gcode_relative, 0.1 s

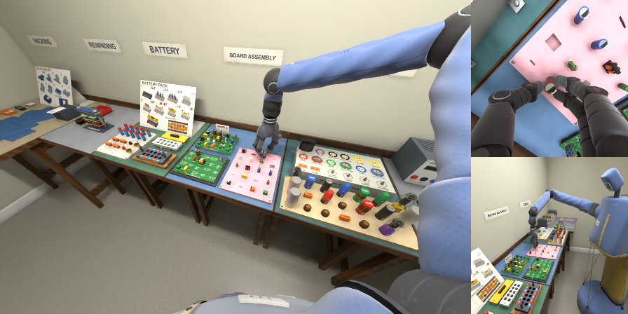R 745 -248 873, 0 0 -100, -31 95 0, 17, tips 0 -21 177, 15 19 179, -15 18 179. Base. Head -7 43. Camera 139 -16 1423, 72 -9 -69, -12 -99 0

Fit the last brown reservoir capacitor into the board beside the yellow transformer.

G91 G1 X0.2 Y0.5 Z3.7 A0.0 B0.0 C0.0 S1.0
M100 (index) 0.0 -1.4 -0.4
